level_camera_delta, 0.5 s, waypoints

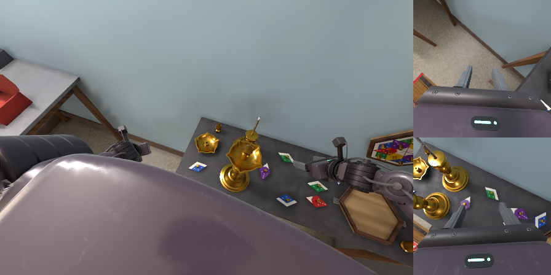R 376 624 242, -14 84 53, 97 3 23, 75. L -291 698 326, -14 86 48, 96 0 28, 44. Base. Camera 818, 0 87 48, 100 0 0

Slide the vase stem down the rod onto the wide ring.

R602514427497542500500 L500500500 B500500500
